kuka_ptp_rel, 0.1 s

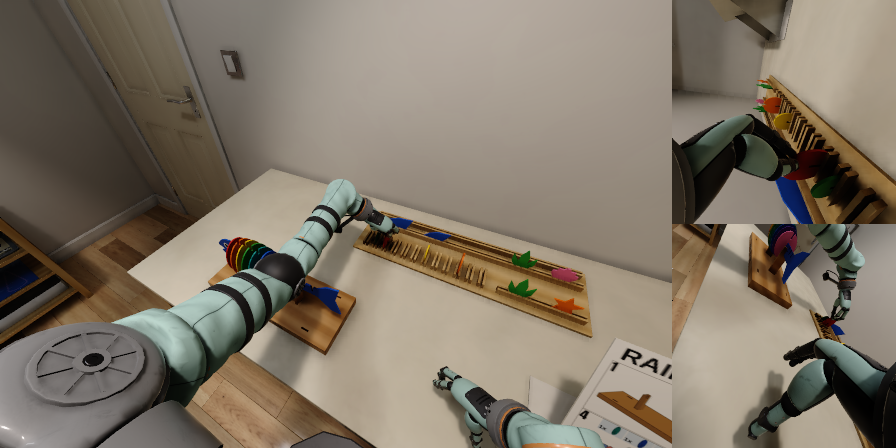R joints 35 46 -63 132 47 -77 57, 320 -56 823, 0 0 -100, 64 77 0, 81, tips 13 -11 103, 18 88 105, 3 89 106. L joints 54 18 11 42 80 -86 -88, 667 215 841, 51 -6 -86, 2 100 -6, 1, tips 13 -32 105, 18 -44 106, 4 -46 105. Torso joints 261. Base. Head 30 37. Camera 124 43 1394, 62 40 -67, 50 -87 -5

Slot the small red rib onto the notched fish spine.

L: PTP_REL {A1 -0.01, A2 0.10, A3 -0.01, A4 0.42, A5 0.12, A6 -0.38, A7 0.47}
L: GRIP(0.0)
